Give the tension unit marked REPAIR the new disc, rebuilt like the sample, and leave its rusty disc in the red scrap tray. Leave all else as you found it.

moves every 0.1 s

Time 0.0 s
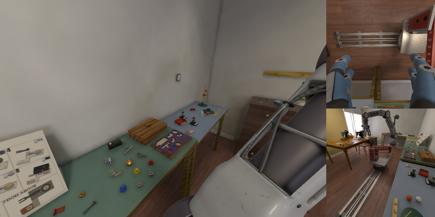C522 R669571316500600500434500424126t518426647i518574647m482574647r482426647e578497292 E450522

hold
B500498500
B500494500
B500488500
B500482500
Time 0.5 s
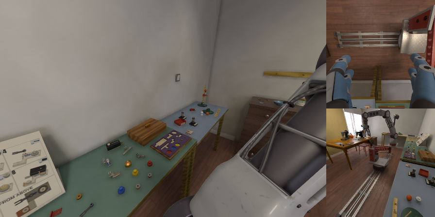C523 R674571315500600500434500425126t518426647i518574647m482574647r482426647e582498291 E450522

B500475500
B499469500
B499464500
B500460501
B500455501
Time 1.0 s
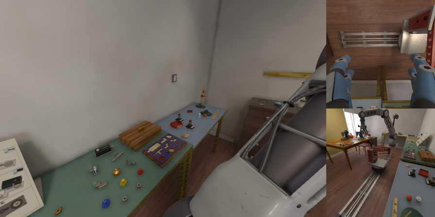C521 R671569320500600500435500424126t518426647i518574647m482574647r482426647e579496293 E450522

B499450500
B499445500
B499441501
B499438501
B499435500
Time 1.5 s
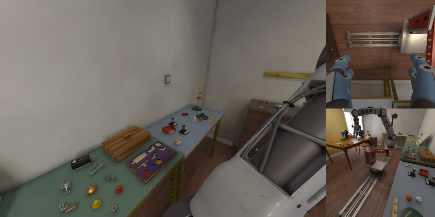C522 R672569319500600500435500424126t518426647i518574647m482574647r482426647e579496291 E450522

B499432500
B499430501
B499429501
B499428500
B499427500
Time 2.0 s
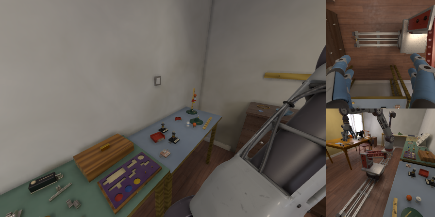C522 R674566317500600500434500424126t518426647i518574647m482574647r482426647e580493290 E450522

B499427501
B498427501
B498428501
B499430500
B499432500
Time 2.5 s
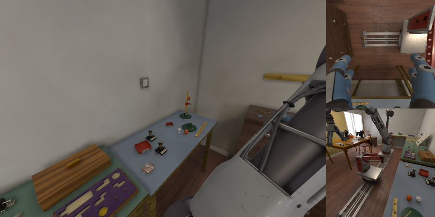C522 R670571317500600500435500424126t518426647i518574647m482574647r482426647e576498290 E450522

B499435500
B499437501
B499441501
B499444501
B499449500
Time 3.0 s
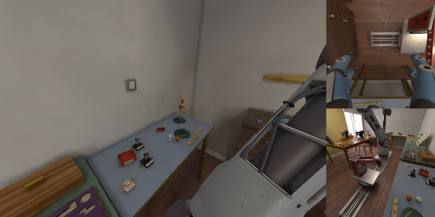C523 R672571319500600500435500424126t518426647i518574647m482574647r482426647e579498291 E450522

B499453500
B499458500
B499463500
B499469500
B499474501
